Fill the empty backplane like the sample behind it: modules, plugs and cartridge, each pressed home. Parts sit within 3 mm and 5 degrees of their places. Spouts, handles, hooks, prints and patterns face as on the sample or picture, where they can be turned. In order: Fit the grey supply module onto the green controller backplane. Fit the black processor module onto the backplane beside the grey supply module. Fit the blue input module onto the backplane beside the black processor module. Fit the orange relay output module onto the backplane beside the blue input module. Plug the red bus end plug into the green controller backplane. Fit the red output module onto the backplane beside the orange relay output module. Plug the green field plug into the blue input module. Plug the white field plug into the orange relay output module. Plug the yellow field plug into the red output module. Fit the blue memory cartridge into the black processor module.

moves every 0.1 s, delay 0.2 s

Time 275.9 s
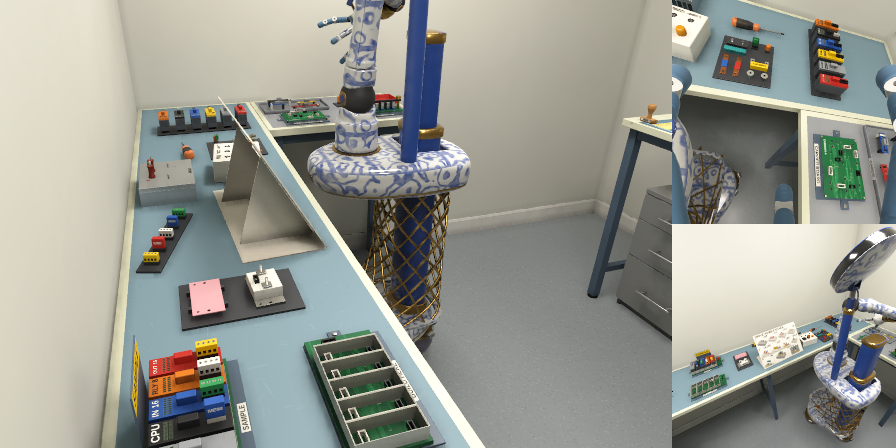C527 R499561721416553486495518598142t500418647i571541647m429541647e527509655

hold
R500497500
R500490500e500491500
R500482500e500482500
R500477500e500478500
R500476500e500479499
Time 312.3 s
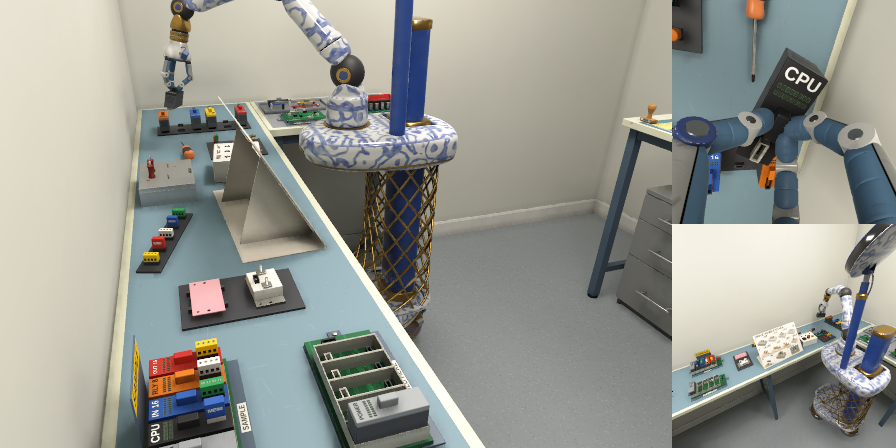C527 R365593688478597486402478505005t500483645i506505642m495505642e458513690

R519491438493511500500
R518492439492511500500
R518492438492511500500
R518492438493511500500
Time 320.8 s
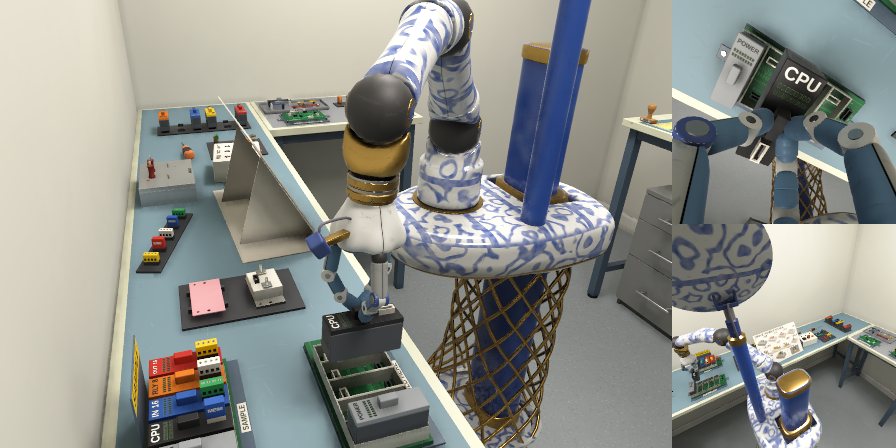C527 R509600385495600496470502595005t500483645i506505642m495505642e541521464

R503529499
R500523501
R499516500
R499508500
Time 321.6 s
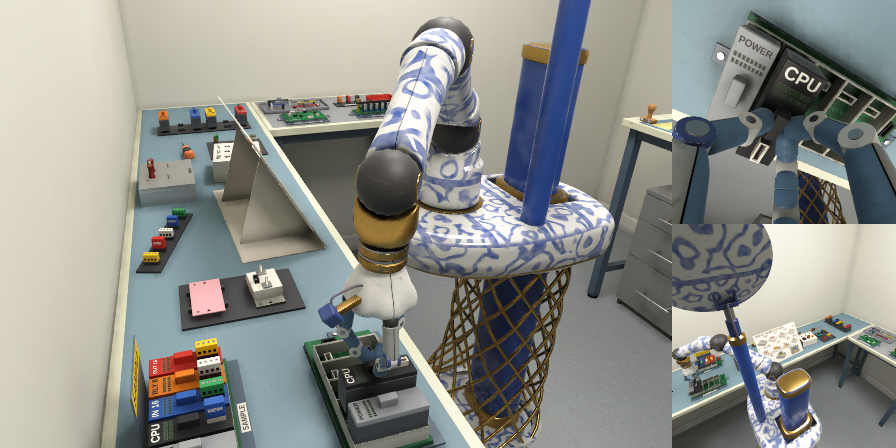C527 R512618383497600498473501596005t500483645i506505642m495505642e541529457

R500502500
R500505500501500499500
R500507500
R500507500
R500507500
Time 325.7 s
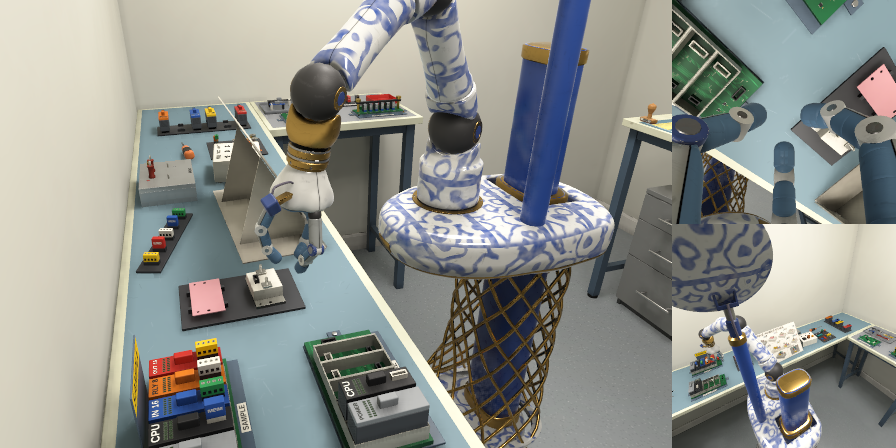C527 R481599423482598497442491581031t500476646i520512646m480512647e538507486

R460493551504489507500
R460493551504488507500
R461494551504488506500
R461494551504488507500
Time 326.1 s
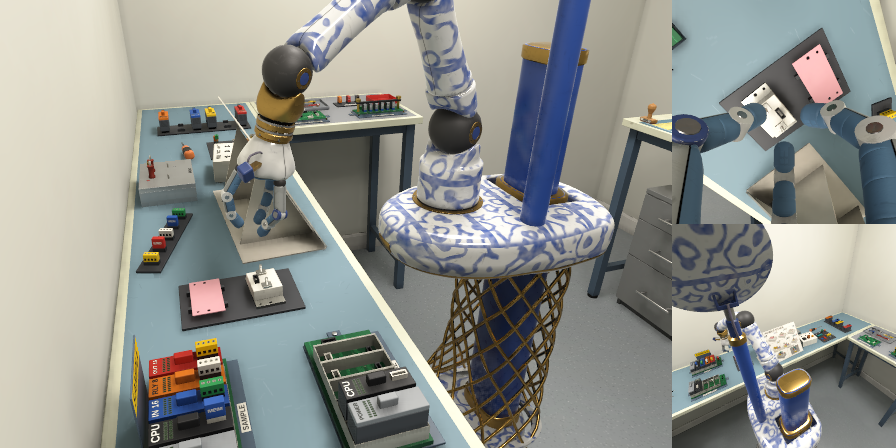C527 R463596446473596498430482569032t500476646i520512646m480512647e537503496

R460495551504488507500
R460495551505489507500
R461495551505489507500
R461495550505489507500
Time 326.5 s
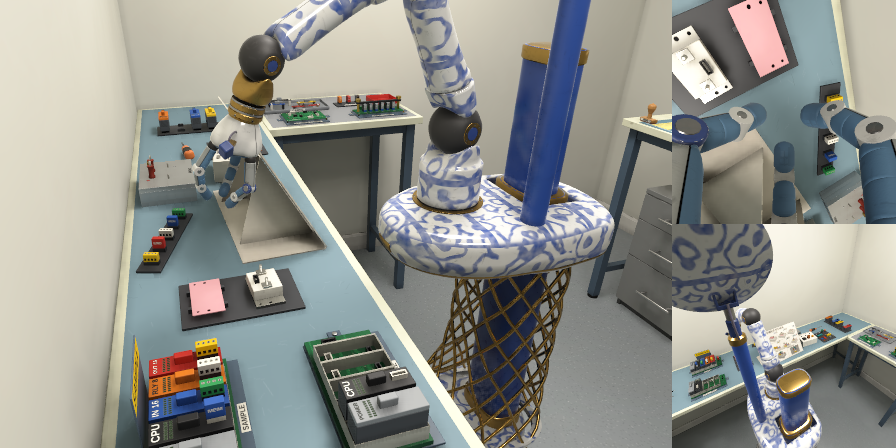C527 R446593468464593497421471554032t500476646i520512646m480512647e534501504

R461496551505489507500
R460497551506489507500
R462496548506489507500
R467497543505490506500
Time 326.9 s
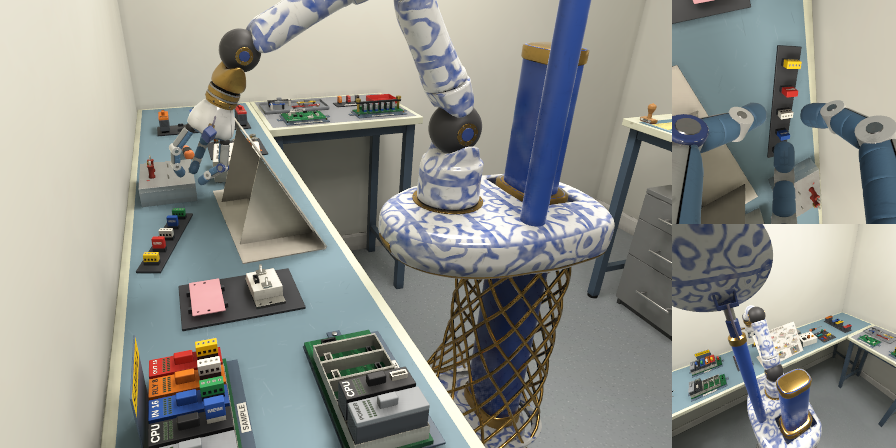C527 R428591491456590497416460538032t500476646i520512646m480512647e529502511

R474498534504493505500
R482499524503495504500
R490499513502497502500
R496499505
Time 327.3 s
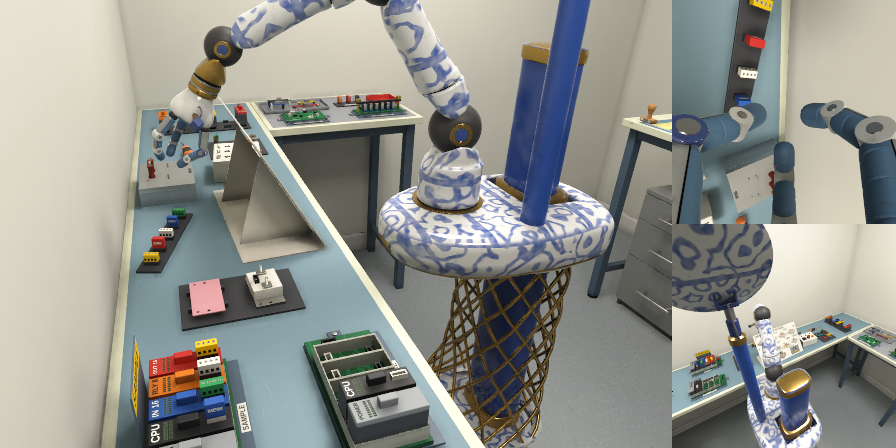C527 R413590510449586497416451522032t500476646i520512646m480512647e521506519

hold
hold
hold
B500499500
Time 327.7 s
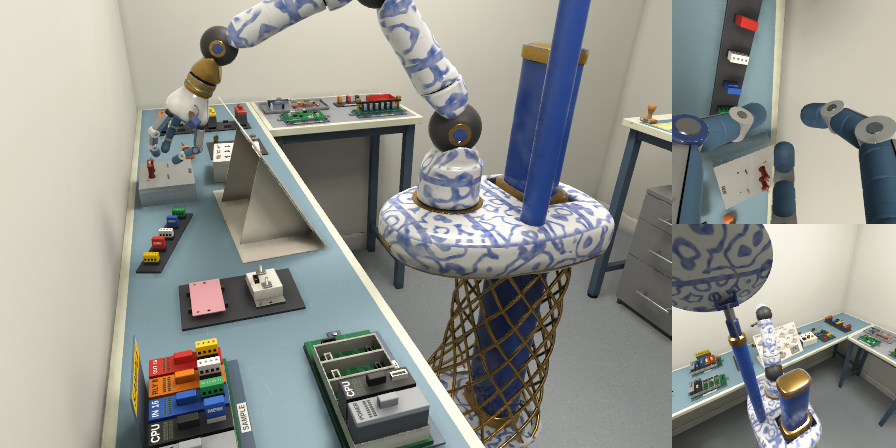C527 R410590513448585497416449519032t500476646i520512646m480512647e519507521

B500495500
B500490500
R500500501 B501485500
B501480500
B501475500
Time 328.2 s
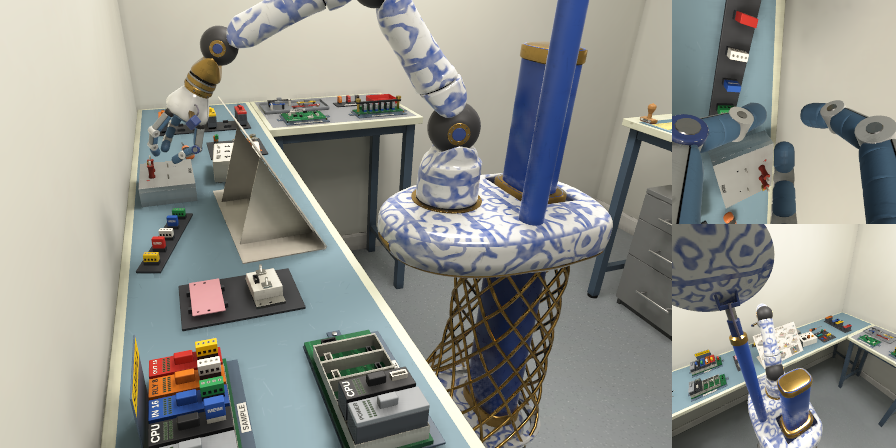C527 R410590515447585497416449519032t500476646i520512646m480512647e519507523

B501471500
B502466500
B502462500
B502458500
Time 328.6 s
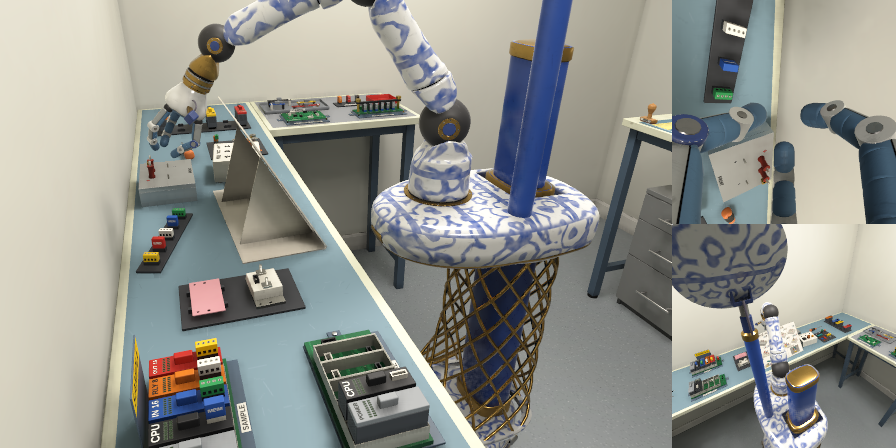C527 R406590525447585497416449519032t500476646i520512646m480512647e515507533

B501454501
B502450501
B502448500
B502445500
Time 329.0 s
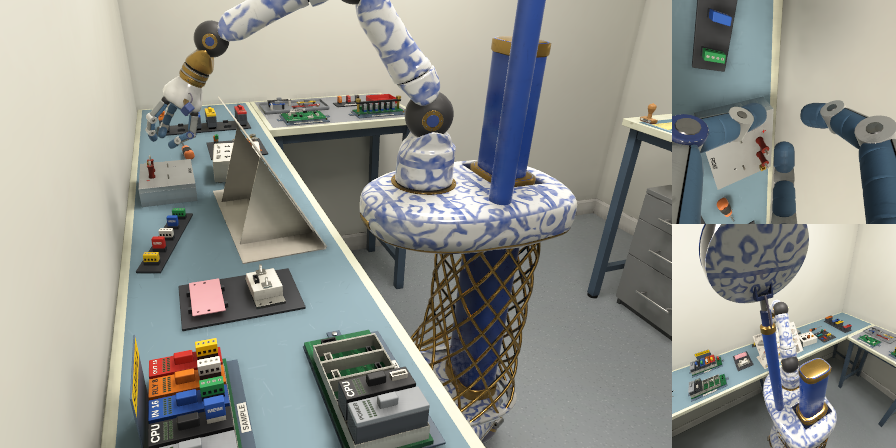C527 R400590542447585497416449519032t500476646i520512646m480512647e509507550

B502443500
B503442500
B503441500
B502439500
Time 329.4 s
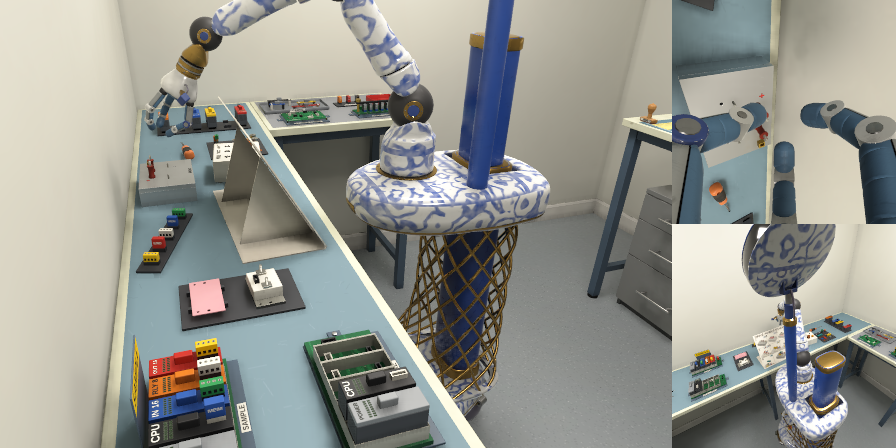C527 R392590565447585497416449519032t500476646i520512646m480512647e501507573

B502439500
B503439501
B503440501
B502440500
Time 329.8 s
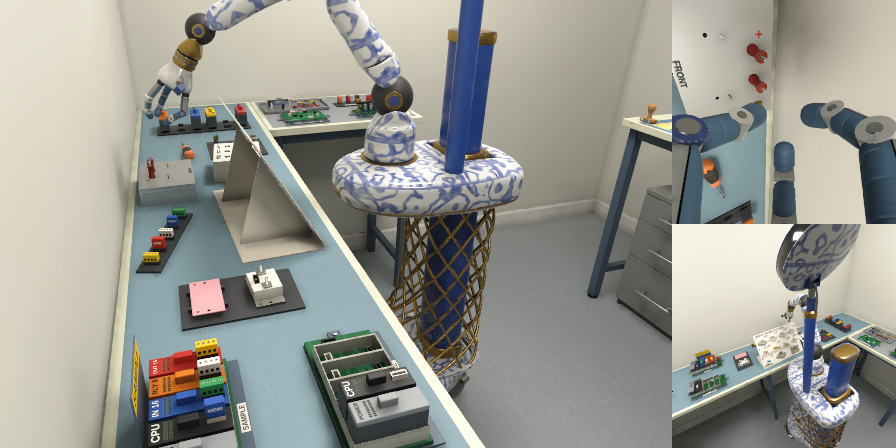C527 R383590590447585497416449519032t500476646i520512646m480512647e492507598

B502441500
B502443500
B502446500
B502448500
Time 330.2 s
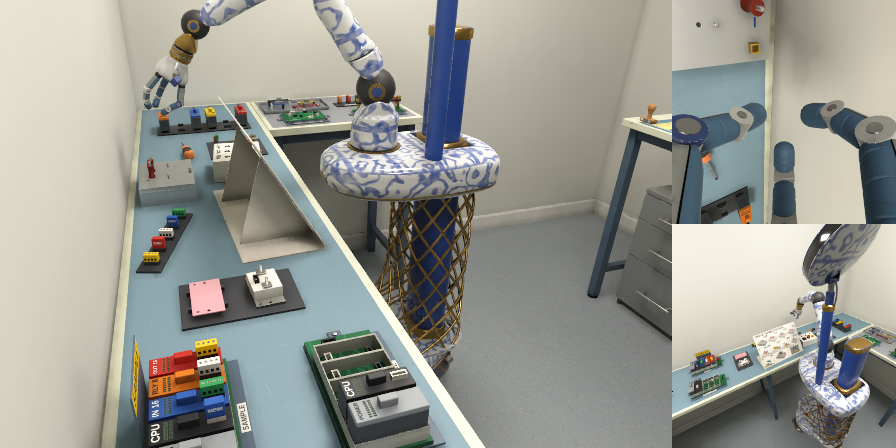C527 R374590615447585497416449519032t500476646i520512646m480512647e483507623

B502451500
B502454500
B502458500
B502462501
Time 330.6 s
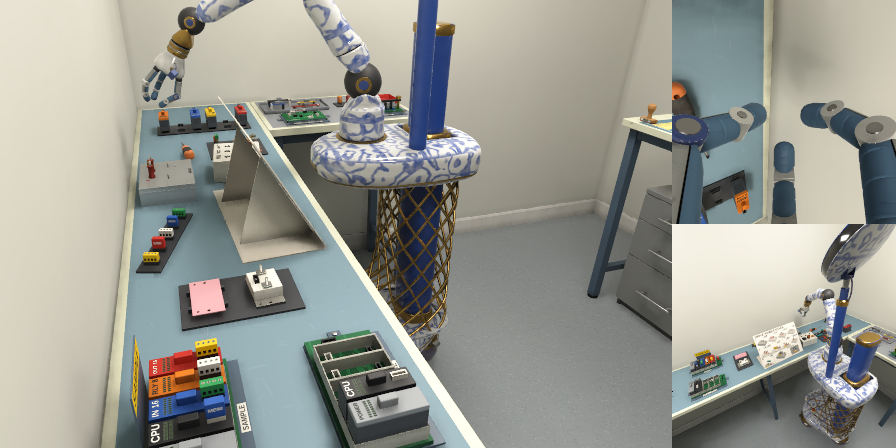C527 R366590637447585497416449519032t500476646i520512646m480512647e475507645

B502466501
B501470500
B501475500
B501480500
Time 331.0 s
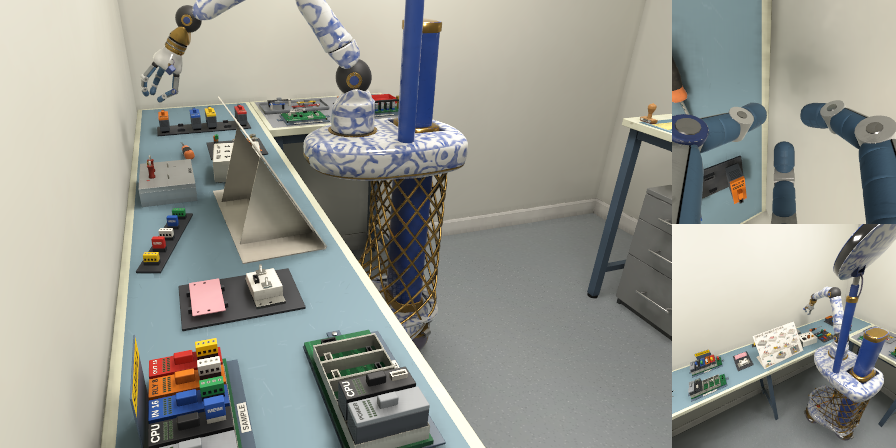C527 R360590653448585496416449519032t500476646i520512646m480512647e469507660

B501486500
B500491500
B500495500
hold
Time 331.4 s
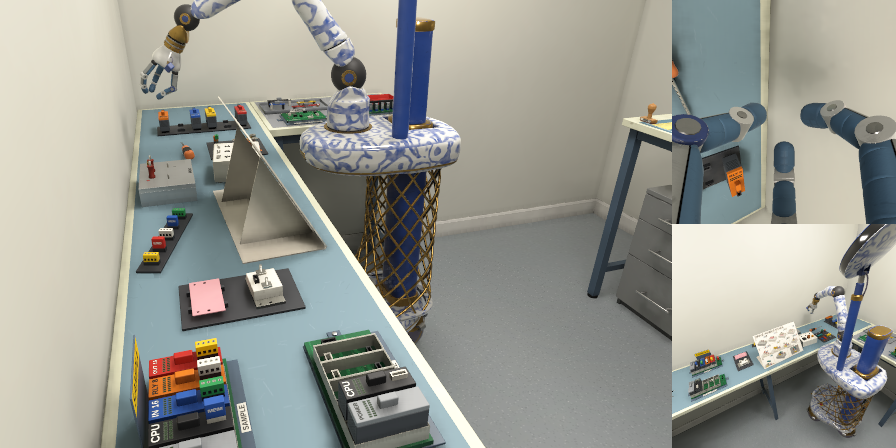C527 R357590661448585496416449519032t500476646i520512646m480512647e466507669

hold
hold
hold
hold
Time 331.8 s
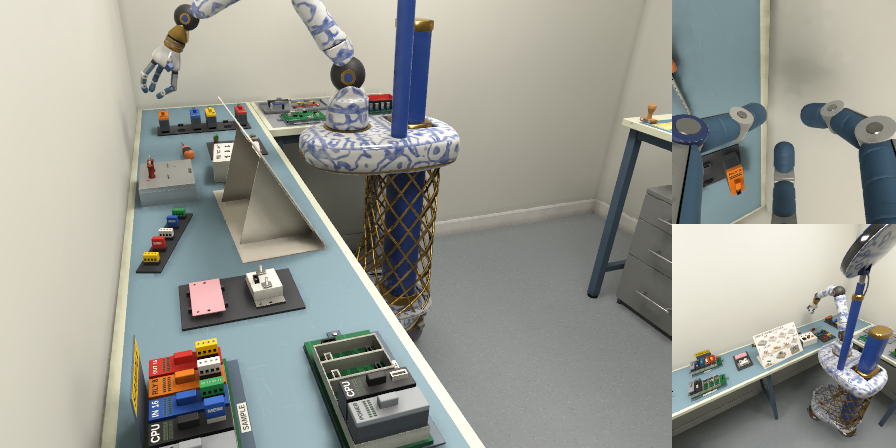C527 R357590662448585497416449519032t500476646i520512646m480512647e466507670

R501500509501499498500
R502501521502497496500
R503503536503494494500
R504505548504493492500
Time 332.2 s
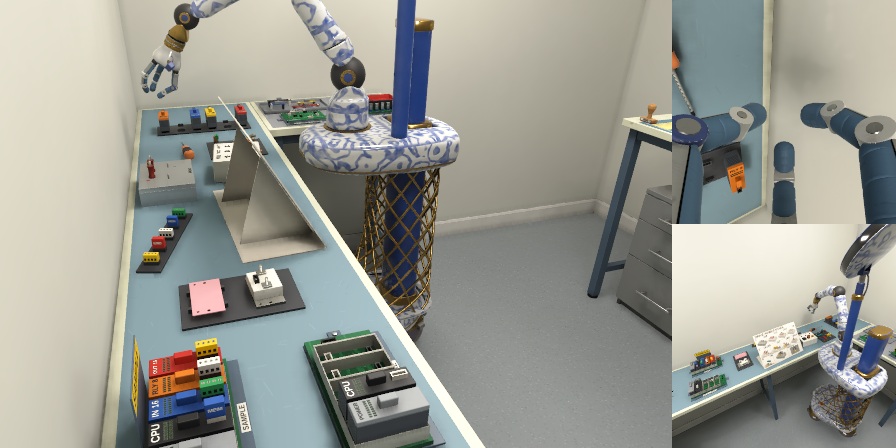C527 R357590665449586497415450517032t500476646i520512646m480512647e465507671

R505506557505491490500
R505508562505490488500
R505509563504490488500
R506511564504490488500
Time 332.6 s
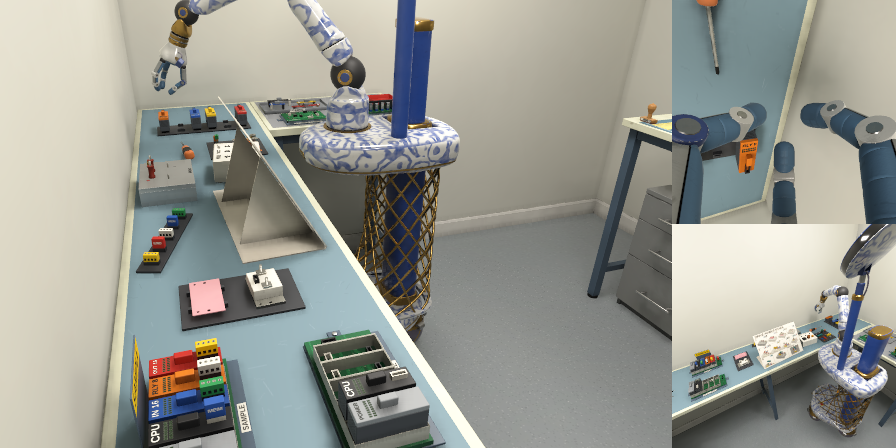C527 R359593687461592497408461503032t500476646i520512646m480512647e462510680

R506514563504489488500
R505516562504489489500
R505520561503490489500
R505525558503491489500
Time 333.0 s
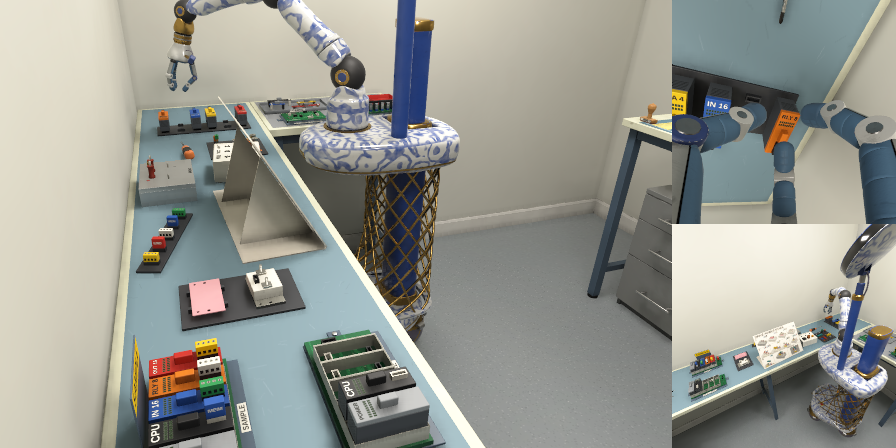C527 R363598715479598497403479486032t500476646i520512646m480512647e454520693

R504530547502492491500
R502532535501494494500
R501526520501497497500
R500520509501499499500
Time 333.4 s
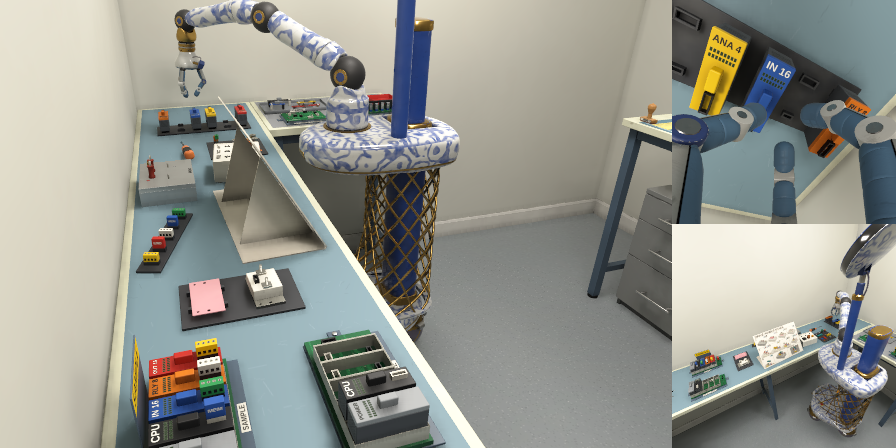C527 R365610738495600498404494473032t500476646i520512646m480512647e444539705

R500510502
hold
hold
hold
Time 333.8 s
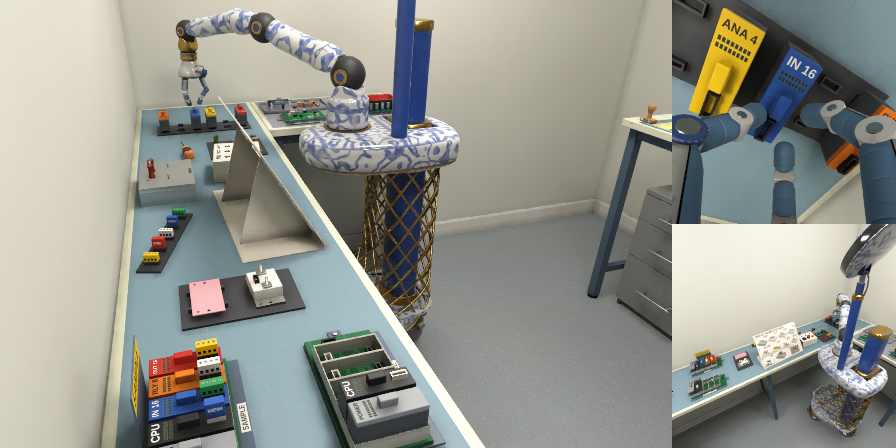C527 R366617742497600498405496471032t500476646i520512646m480512647e441548708

hold
hold
R500508499
R500516498
R500517499
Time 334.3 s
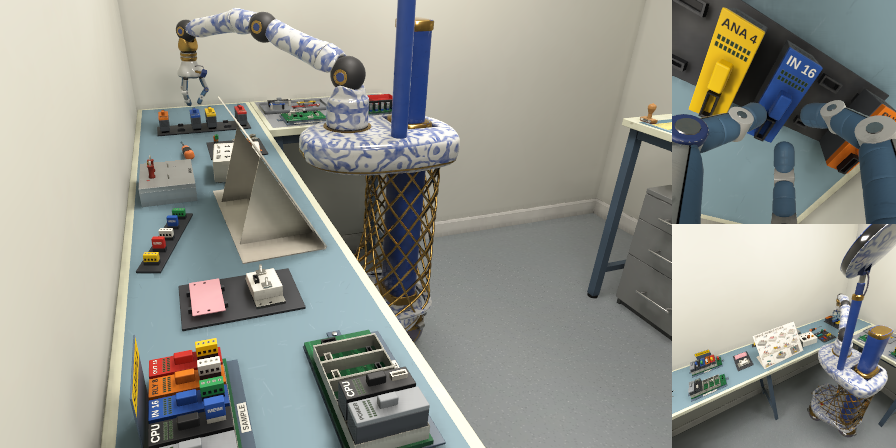C527 R365618742496600499404496471032t500476646i520512646m480512647e441547708

R500513500501500500500
R500508500
hold
hold
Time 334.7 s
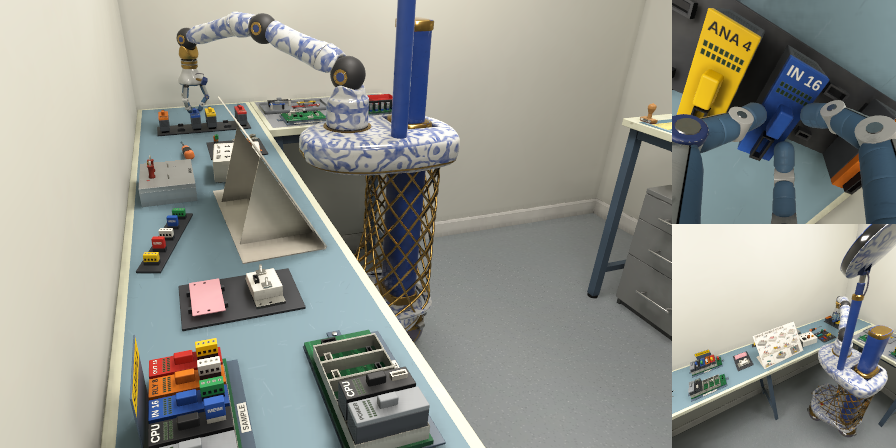C527 R365624741497600499404497471032t500476646i520512646m480512647e441548708

hold
Rt500504500i496498500m504498500
hold
Rt500504500i496498500m504497500
Rt500499500i496498500m504497500
Rt500499500i496498500m504497500
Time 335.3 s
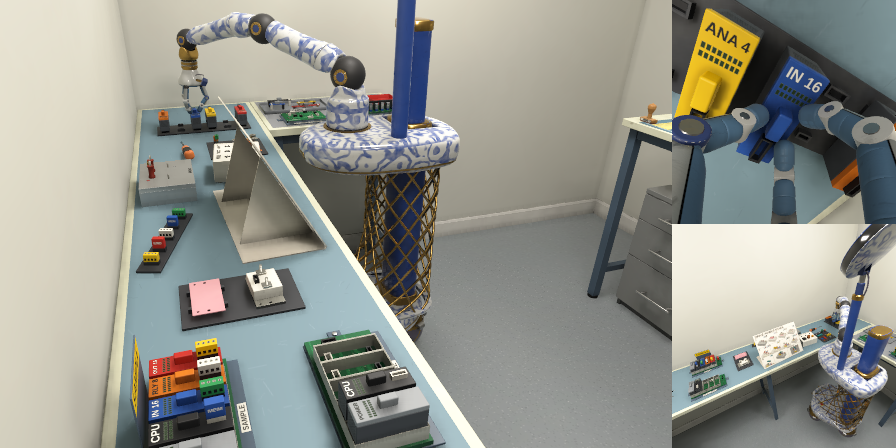C527 R365625741497600500404497471026t500479646i518511646m482511647e441548708

Ri496498500m505498500
Ri496497500m505497500
Ri496497500m501500499
Ri496497500m499500499
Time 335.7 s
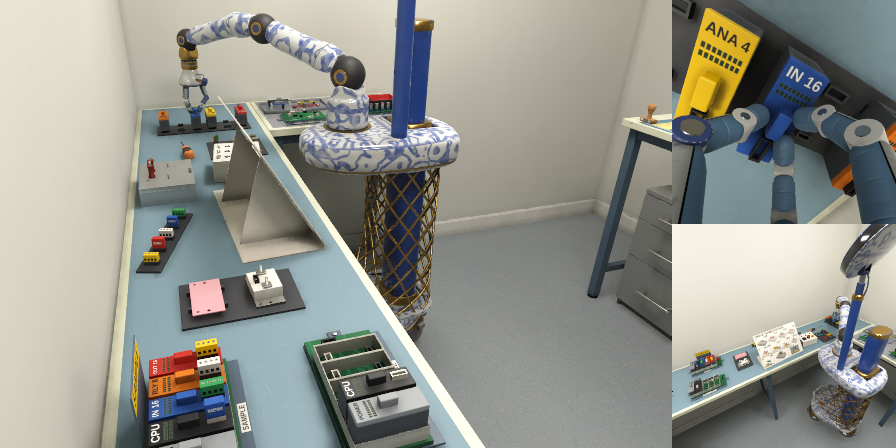C527 R365625741497600500404497471020t500478646i514508646m486508647e441548708

Ri495497500
R500500500i495497500
Ri495496499
Ri498498499
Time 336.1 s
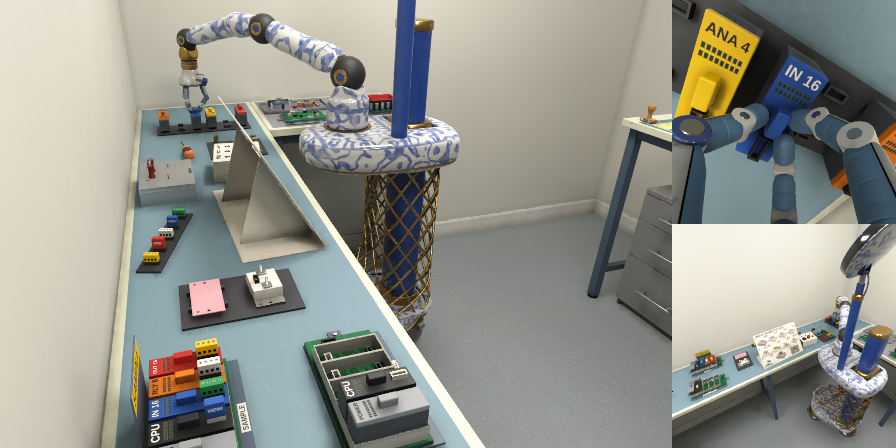C527 R365624741497600499404497471017t500478647i510506647m487508646e441548708

Rt500512495i486491490m514492492
Rt500522489i474485478m526485482
Rt500528484i469481469m531483474
R500495500i471481471m527485476
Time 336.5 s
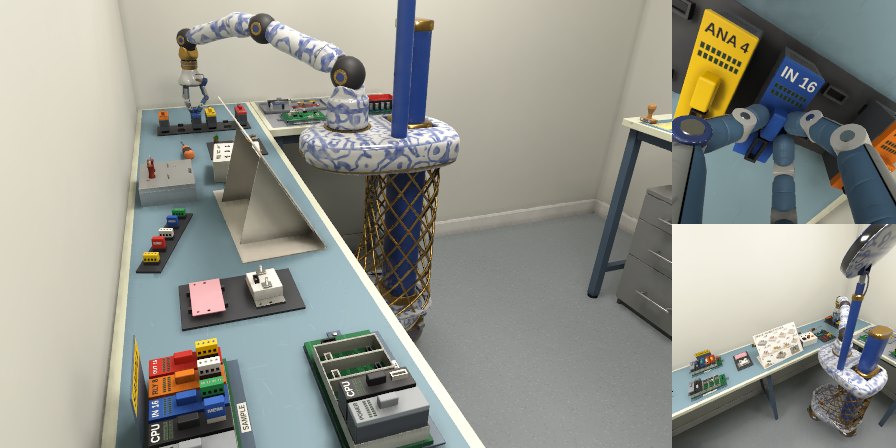C527 R365625741497600499404497471010t500480646i505504646m489506645e441548708

R500486500i471481471m526485477
R500476499
R501468497
R502464488499502500500
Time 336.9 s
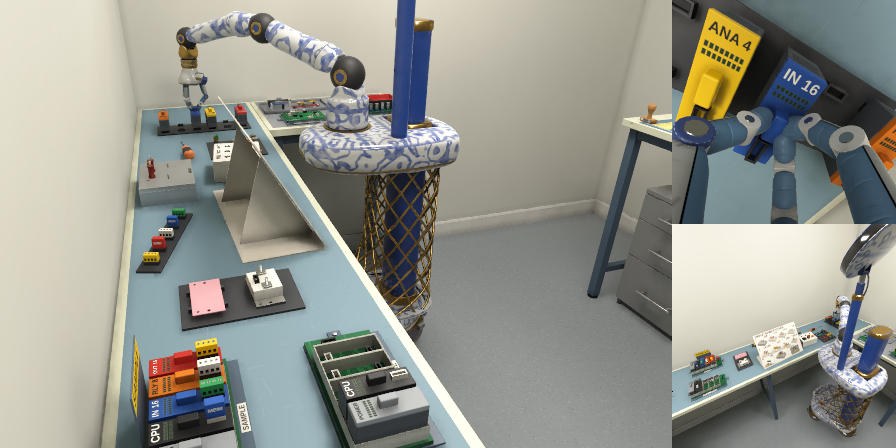C527 R365622741497600500404497471005t500482645i503504645m493504643e441548708

R505462474498505501500
R507467460497507502500
R509472449496509503500
R510478444495511503500
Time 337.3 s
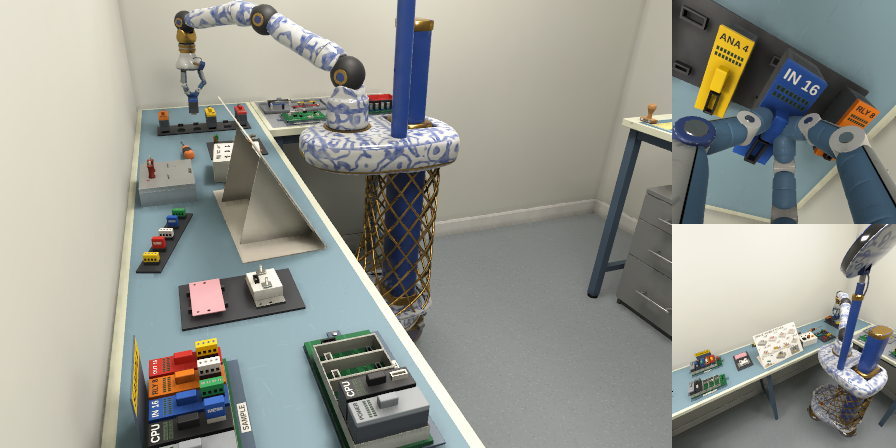C527 R366607736496600498403495474005t500482645i503504645m493504643e444539705

R511482441495511503500
R511485441495511502500
R511487440495511502500
R511489440494510503500
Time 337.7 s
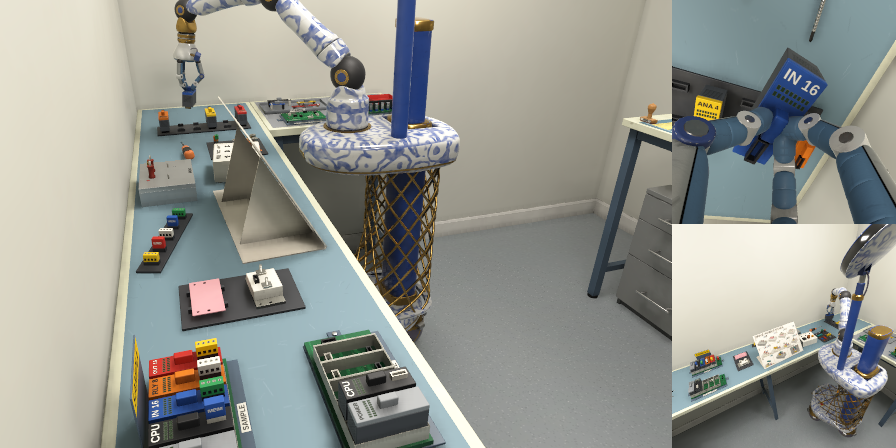C527 R370597712490599494401489490005t500482645i503504645m493504643e454520694

R511489440494511503500
R511490441494511502500
R510491441494510502500
R510492440494511502500
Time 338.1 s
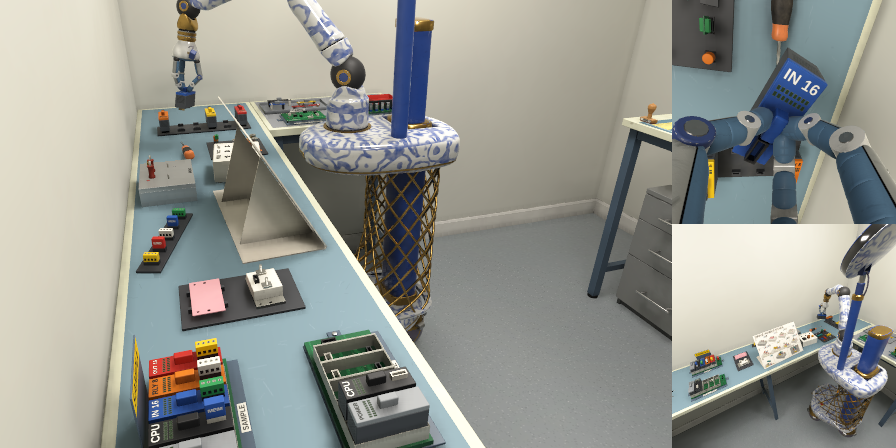C527 R375592685483598488402484508005t500482645i503504644m493504643e463509683

R511492439493511501500
R511492439493510501500
R511493440493510502500
R511494441493511502500
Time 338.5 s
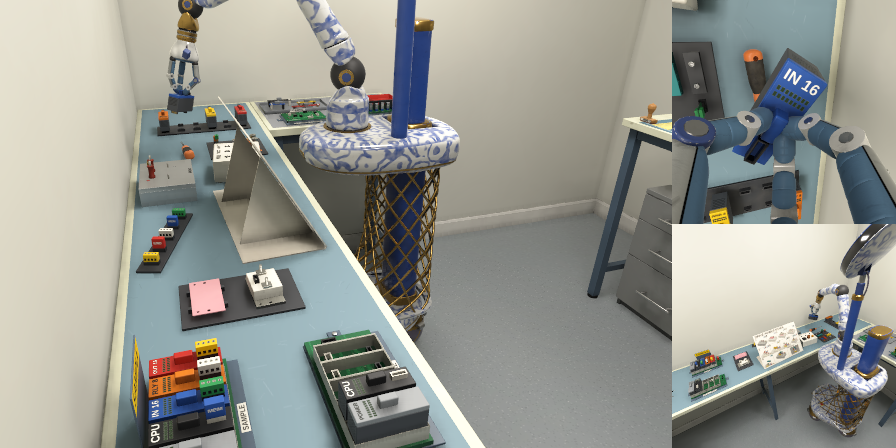C527 R379589658478596483405483526005t500482645i503504644m493504643e470504674

R512494440493511501500
R511494440493510501500
R511495440493510501500
R511495440492510501500
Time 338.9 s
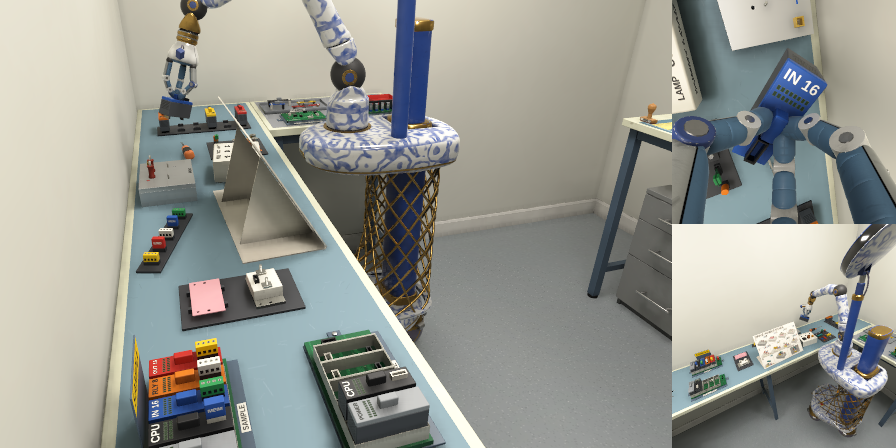C527 R383586631472593477411484543005t500482645i503504644m493504643e475502666

R511495440492510501500
R511496440492510501500
R511496439492510501500e498505481
R510496443492509501500
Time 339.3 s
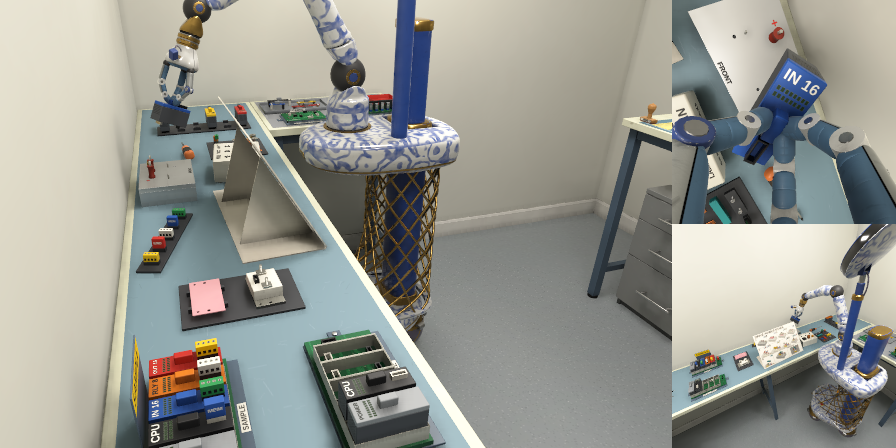C527 R388584604467590472419488557005t500482645i503504644m493504643e477502658

R509497450492508501500
R507497461494507501500
R505498474496505500500
R503498486
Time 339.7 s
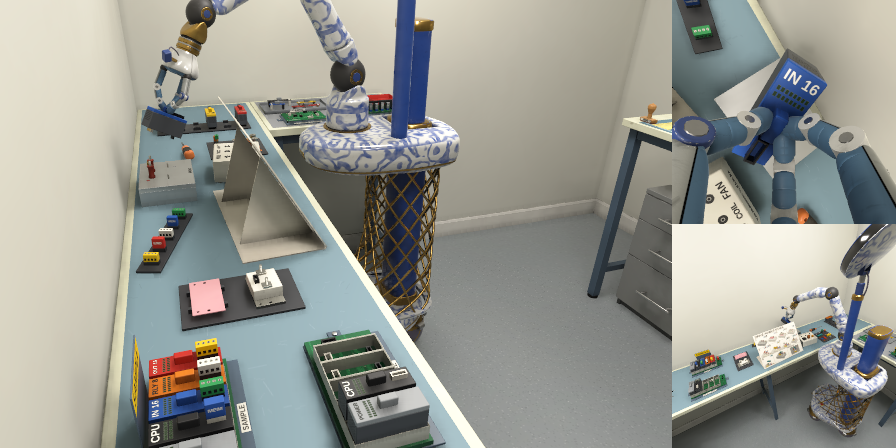C527 R392583579462586467428494569005t500482645i503504644m493504643e476504649

R501499495
R500499499499500501500
hold
hold
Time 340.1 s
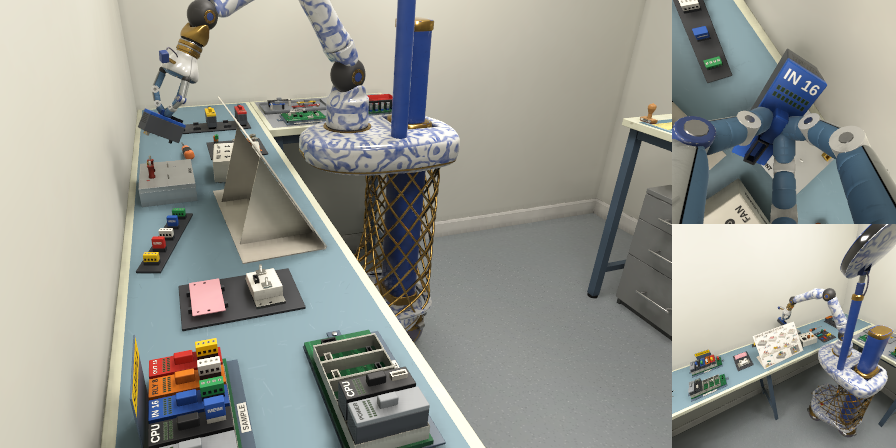C527 R393583571461585466431497572005t500482645i503504644m493504643e476506645

B500501500
B500504500
B500508500
B500511500
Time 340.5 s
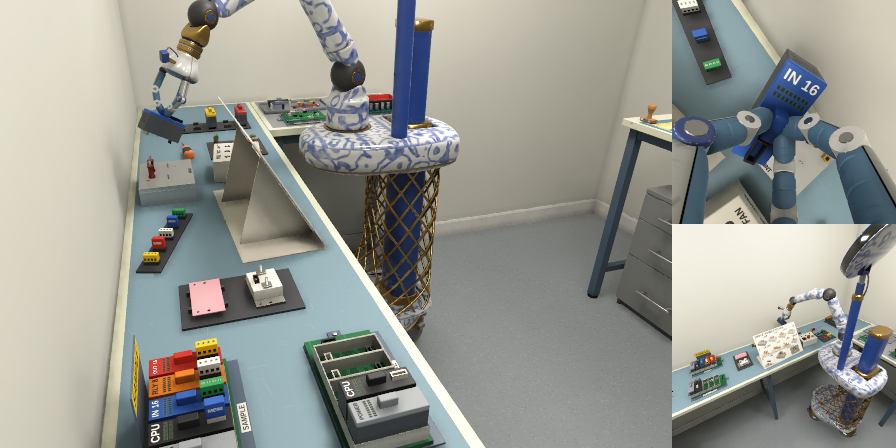C527 R393583571460585466431497572005t500482645i503504644m493504643e477506645

B499515500
B499520500
B499524500
B499527500
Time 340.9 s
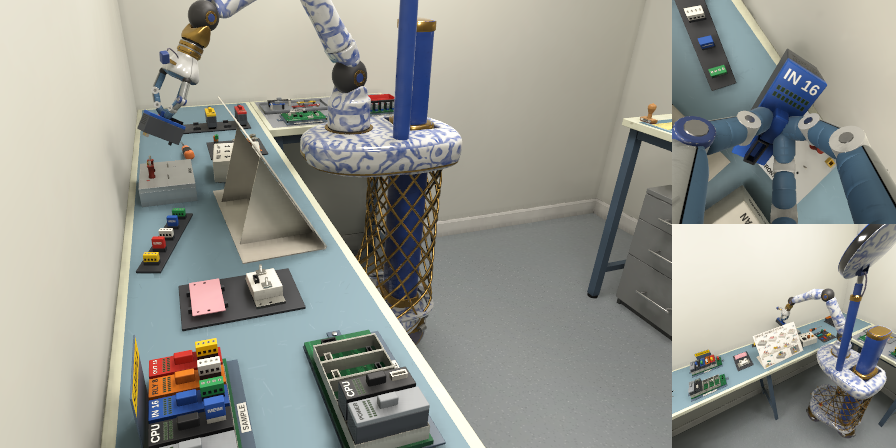C527 R395583566460585466431497572005t500482645i503504644m493504643e478506640

B499529500
B499533500
B499536500
B499539500
